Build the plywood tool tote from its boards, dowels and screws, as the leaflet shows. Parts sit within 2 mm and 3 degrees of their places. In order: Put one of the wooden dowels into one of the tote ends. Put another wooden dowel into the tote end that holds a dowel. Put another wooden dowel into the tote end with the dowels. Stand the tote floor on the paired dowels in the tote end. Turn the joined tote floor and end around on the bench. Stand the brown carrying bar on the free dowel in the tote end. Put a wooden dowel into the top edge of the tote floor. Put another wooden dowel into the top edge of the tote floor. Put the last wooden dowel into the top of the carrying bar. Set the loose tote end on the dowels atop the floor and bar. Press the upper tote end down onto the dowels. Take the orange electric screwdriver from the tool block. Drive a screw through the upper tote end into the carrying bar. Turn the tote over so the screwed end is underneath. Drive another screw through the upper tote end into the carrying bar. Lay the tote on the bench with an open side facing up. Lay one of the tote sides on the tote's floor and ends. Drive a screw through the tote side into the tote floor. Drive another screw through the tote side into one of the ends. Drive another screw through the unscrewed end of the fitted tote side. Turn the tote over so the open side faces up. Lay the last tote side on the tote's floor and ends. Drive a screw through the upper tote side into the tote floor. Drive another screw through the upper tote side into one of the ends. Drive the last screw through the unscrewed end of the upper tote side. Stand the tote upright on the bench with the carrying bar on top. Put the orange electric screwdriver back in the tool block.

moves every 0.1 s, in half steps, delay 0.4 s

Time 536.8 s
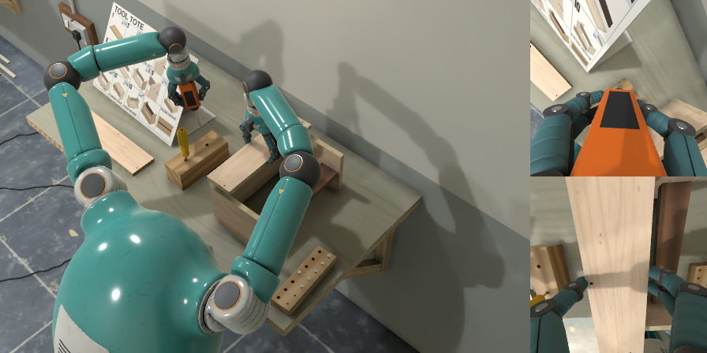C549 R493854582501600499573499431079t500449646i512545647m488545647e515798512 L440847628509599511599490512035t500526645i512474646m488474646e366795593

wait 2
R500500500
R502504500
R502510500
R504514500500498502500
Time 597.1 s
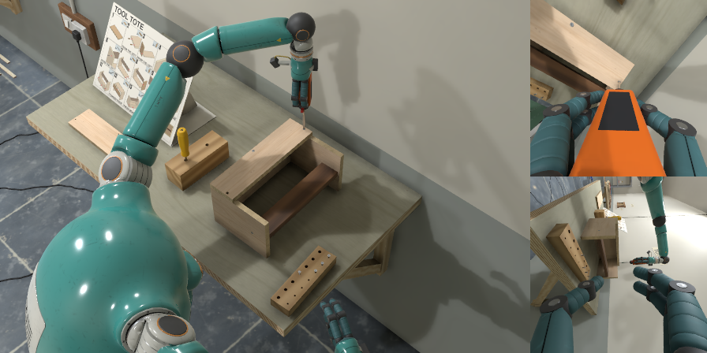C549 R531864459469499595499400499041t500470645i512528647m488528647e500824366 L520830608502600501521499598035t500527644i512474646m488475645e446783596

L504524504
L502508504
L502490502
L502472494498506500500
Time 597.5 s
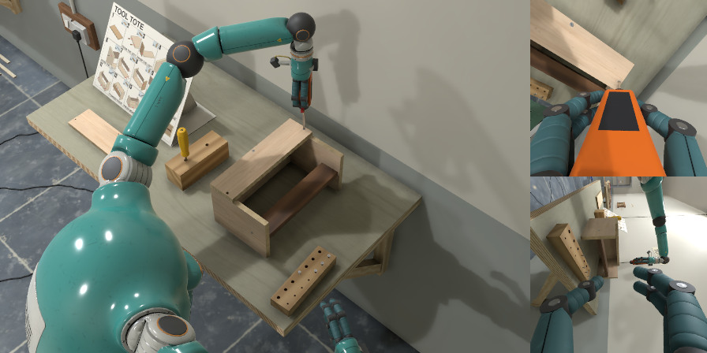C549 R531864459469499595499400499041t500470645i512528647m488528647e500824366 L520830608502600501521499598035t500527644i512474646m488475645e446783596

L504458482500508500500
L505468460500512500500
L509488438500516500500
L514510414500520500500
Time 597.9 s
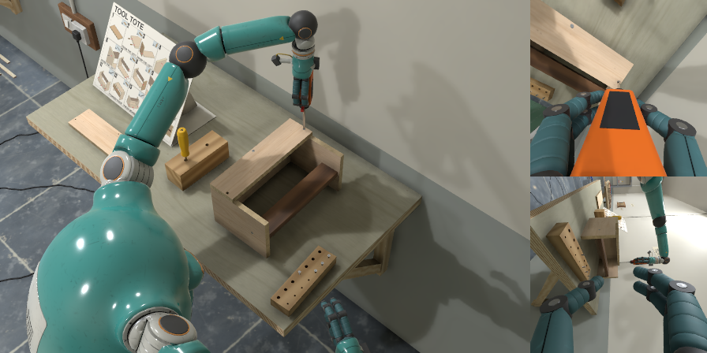C549 R531864460469500595499400499041t500470645i512528647m488528647e500824366 L520827609501600500523500597035t500526645i512474646m488474646e447783594

L518524398498524500500
L518532388498526502500e514494484
L516534386498526502500e520492478
L516534384500528500500e525492473
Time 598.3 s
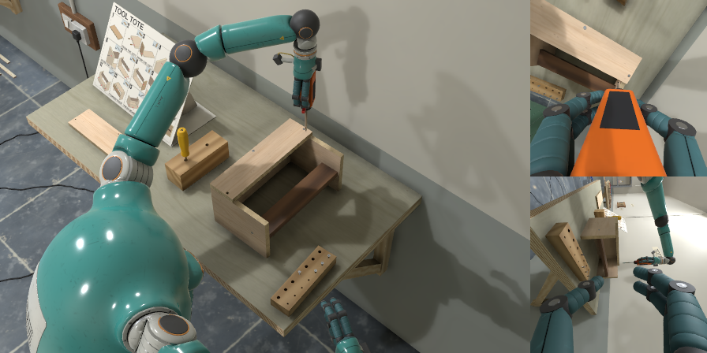C549 R531864460469500595499400499041t500470645i512528647m488528647e500824366 L522824596501600500533500594035t500526645i512474646m488474646e448780592

L516532386498528500500e531496471
L518532386498528500500
L518534386498526500500
L518534384498526500500
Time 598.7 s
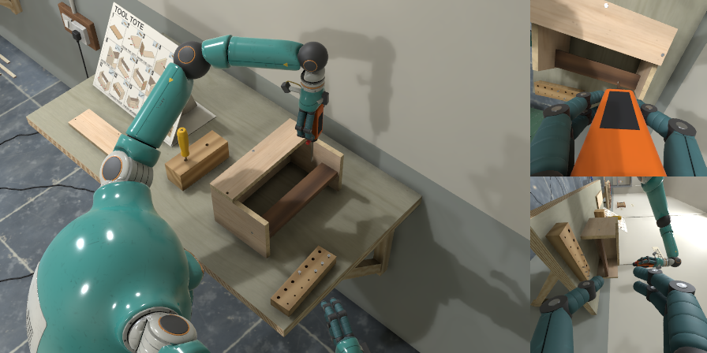C549 R531864459469499595499400499041t500470645i512528647m488528647e500824365 L526831571500600499551501586035t500526645i512474646m488474646e452779588

L518532388498526500500
L516534392500526500500
L514536400500524500500e543506443
L512536418498520500500
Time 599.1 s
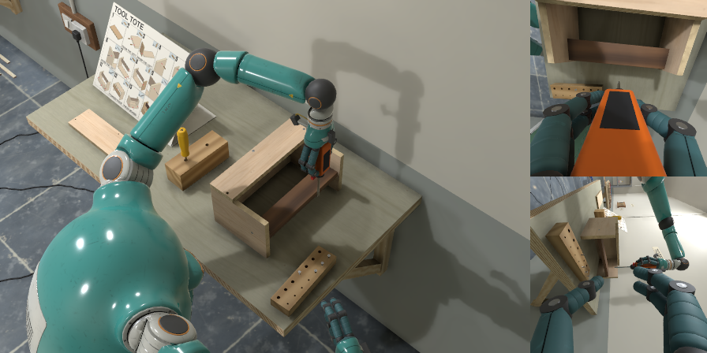C549 R531864459469499595499400499041t500470645i512528647m488528647e500824366 L529838546500600498568501574035t500526645i512474646m488474646e461779579

L509538442498514500500
L503540470
L502536490500502500500
L500524498
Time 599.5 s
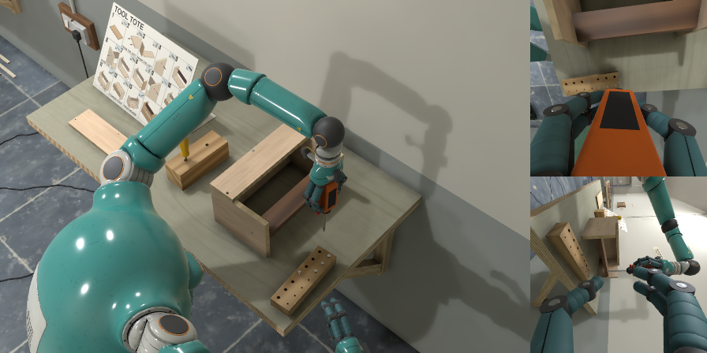C549 R531864459469499595499400499041t500470645i512528647m488528647e500824366 L532846525499600498580502560035t500526645i512474646m488474646e470781568

L500514500
L500506500
hold
hold
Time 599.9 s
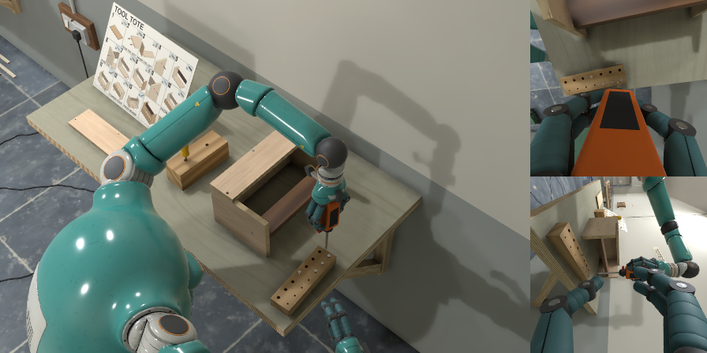C549 R531864460469500595499400499041t500470645i512528647m488528647e500824366 L532853520499600498582502558035t500526645i512474646m488474646e473784566

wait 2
L502504502
L506512502
L510516502
L510518502
L508516502
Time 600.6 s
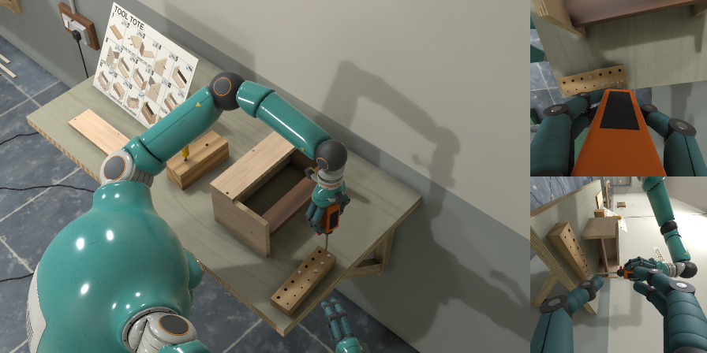C549 R531864459469499595499400499041t500470645i512528647m488528647e500824366 L533854520499600498582502558035t500526645i512474646m488474646e474784566

L504510502
L500506500
L498504500
L500506500
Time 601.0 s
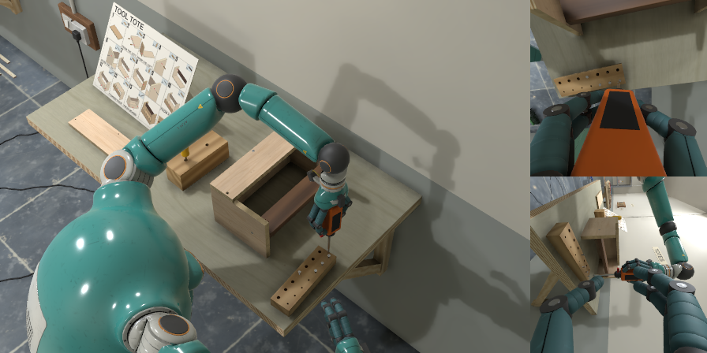C549 R531864459469499595499400499041t500470645i512528647m488528647e500824366 L534858521499600498582502558035t500526645i512474646m488474646e475787565

L500506500
L500506500
hold
hold
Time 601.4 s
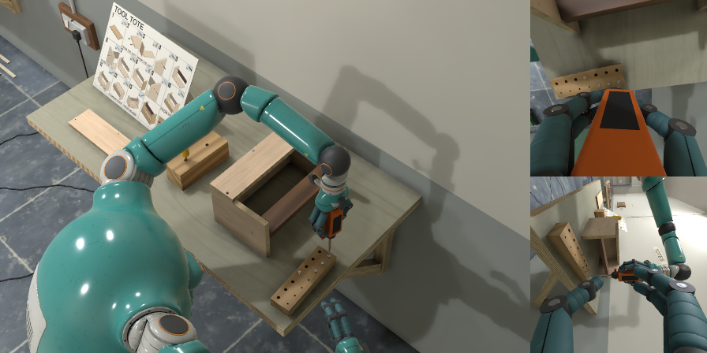C549 R531864459469499595499400499041t500470645i512528647m488528647e500824366 L535860521499600498582502558035t500526645i512474646m488474646e475787566

hold
hold
hold
hold
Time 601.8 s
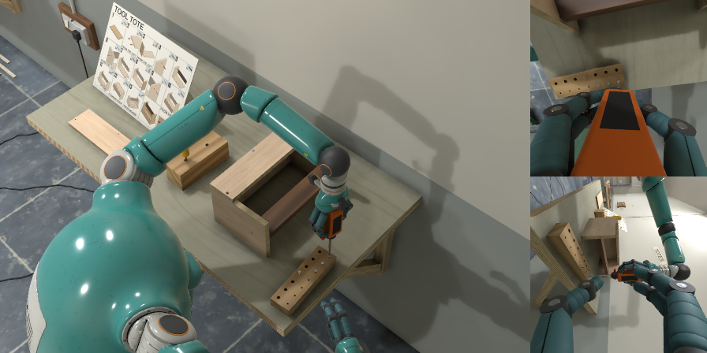C549 R531864459469499595499400499041t500470645i512528647m488528647e500824366 L535860521499600498582502558035t500526645i512474646m488474646e475787566

hold
hold
hold
L500502500
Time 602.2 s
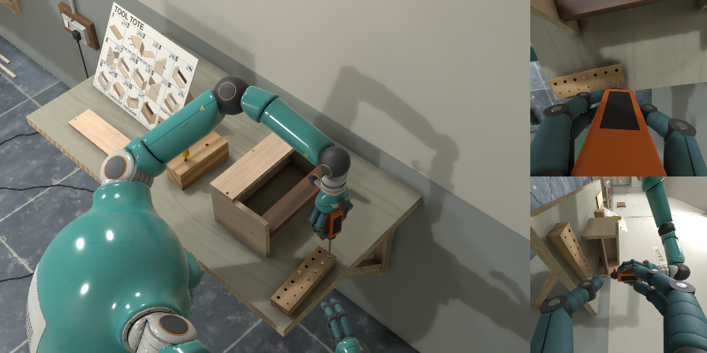C549 R531864459469499595500400499041t500470645i512528647m488528647e500824366 L535861521499600498582502558035t500526645i512474646m488474646e476788566

hold
L500498500t500464482m500530488
L500492500
L500480500
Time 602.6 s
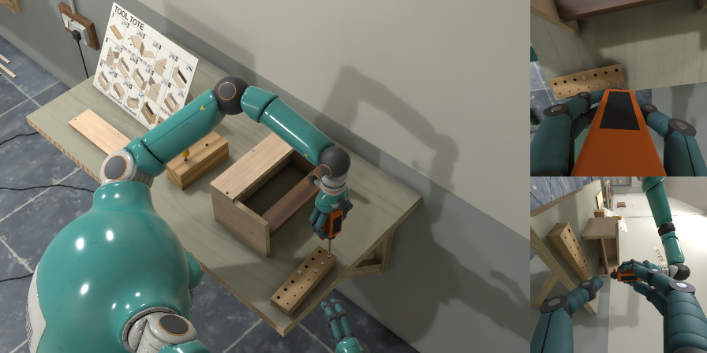C549 R531864459469499595499400499041t500470645i512528647m488528647e500824366 L535861521499600498582502558035t500526645i512474646m488474646e476788566

L500468498
L498458500
L494454502500504500500
L480450508500512500500
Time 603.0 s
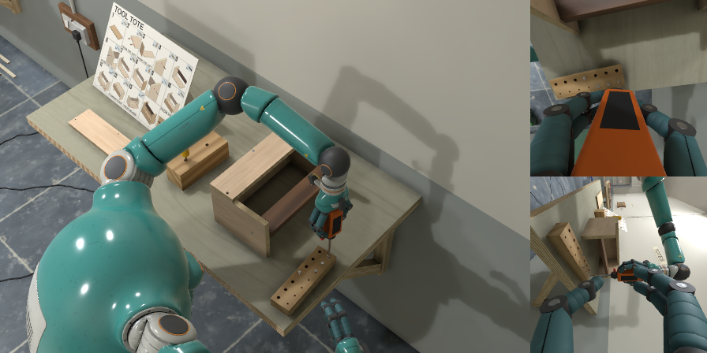C549 R531864459469499595500400499041t500470645i512528647m488528647e500824366 L535860521499600498582502558035t500526645i512474646m488474646e475787566

L462448517500520500500
L439444527500534500500
L421442536500546498500
L407438542500554500500
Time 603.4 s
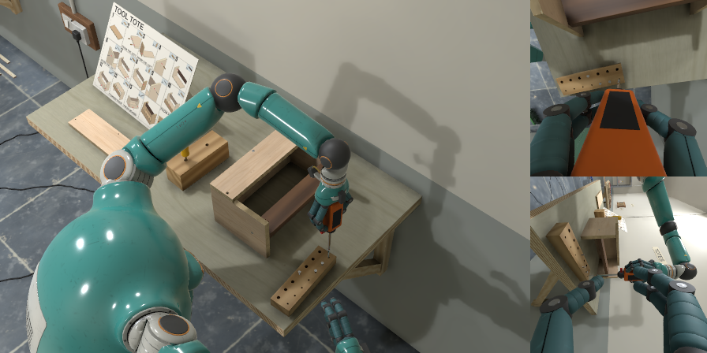C549 R531864459469499595499400499041t500470645i512528647m488528647e500824366 L534851521499600498583502556035t500526645i512474646m488474646e473783567

L403440542500558500500
L401440542500560500500e421484560
L399438544500560500500e417488556
L399438544502558500500e421496552
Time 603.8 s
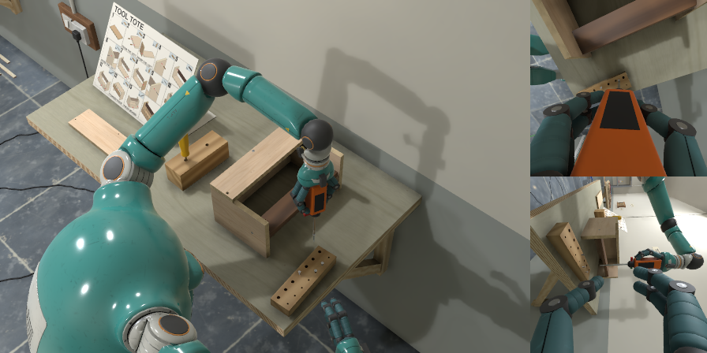C549 R531864459469499595499400499041t500470645i512528647m488528647e500824366 L520839528500600498595501531035t500526645i512474646m488474646e460778579

L399438544502558502500e423502548
L399438544500560502500e423506542
L403442542500558502500
L411452538500552500500
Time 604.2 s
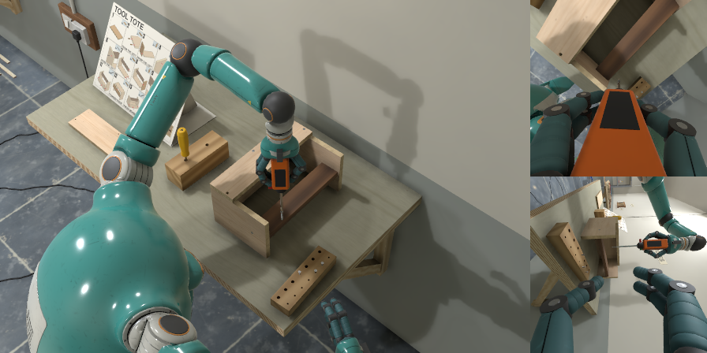C549 R531864459469499595500400499041t500470645i512528647m488528647e500824366 L499826537500600498599500488035t500526645i512474646m488474646e443776592

L427466532502544502500
L450490523502530502500
L470510513500518502500
L488522504500508502500
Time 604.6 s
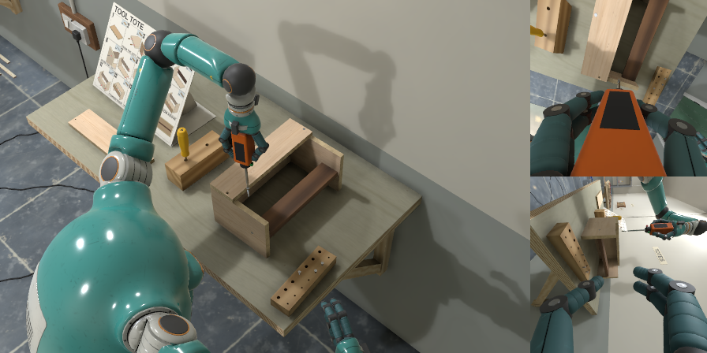C549 R531864459469499595500400499041t500470645i512528647m488528647e500824366 L478814547500600498585499448035t500526645i512474646m488474646e427778600

L496526500
L500520500
L500512500
L500504500
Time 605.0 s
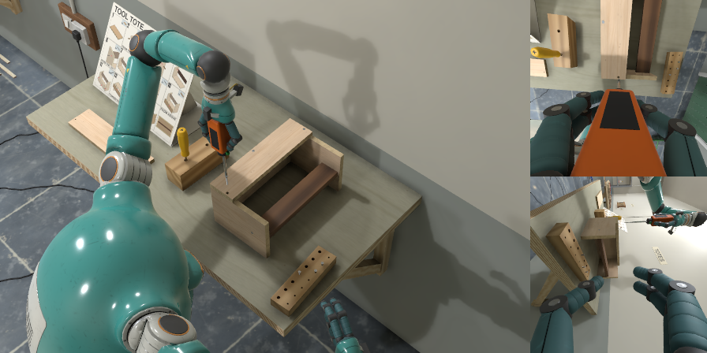C549 R531864459469499595499400499041t500470645i512528647m488528647e500824366 L468813551499600499573500432035t500526645i512474646m488474646e421782604

hold
hold
hold
hold
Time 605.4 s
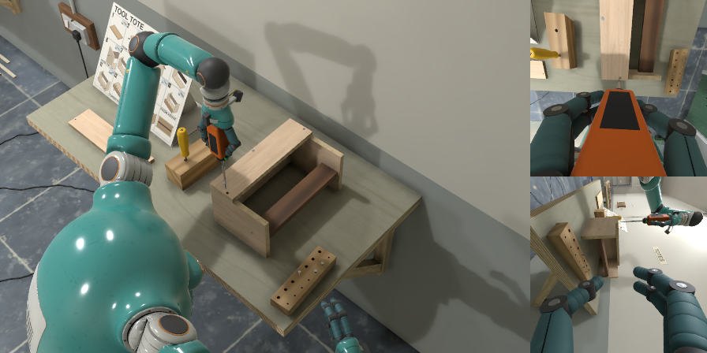C549 R531864459469499595499400499041t500470645i512528647m488528647e500824366 L468817551499600499573500431035t500526645i512474646m488474646e421783605

L502502498
L506506496
L508508496
L504506498
L500504498
L500502500
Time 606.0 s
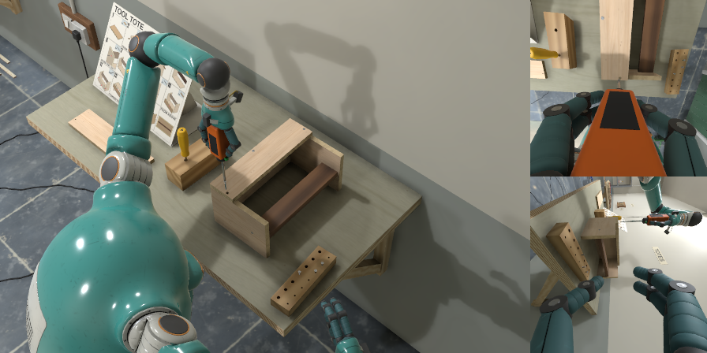C549 R531864459469499595499400499041t500470645i512528647m488528647e500824366 L468818551499600499573500431035t500526645i512474646m488474646e422783604

L500502500
L500502500
L500502500
L500504500
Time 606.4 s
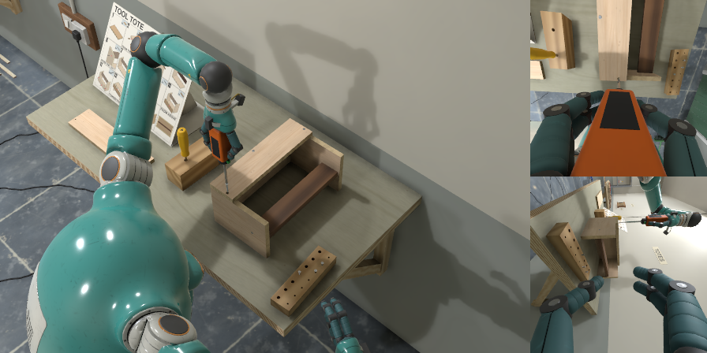C549 R531864459469499595499400499041t500470645i512528647m488528647e500824366 L469819550499600499573500431035t500526645i512474646m488474646e422783605

hold
L500502500
L500502500
L500504500
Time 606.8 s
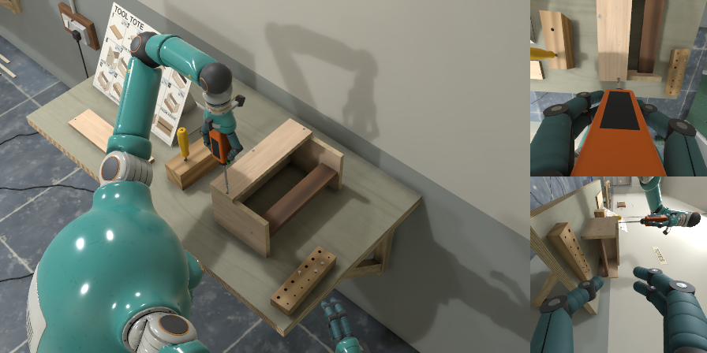C549 R531864459469499595499400499041t500470645i512528647m488528647e500824366 L469820550499600499573500431035t500526645i512474646m488474646e422783605

L500504500
hold
L498502500
L498502498
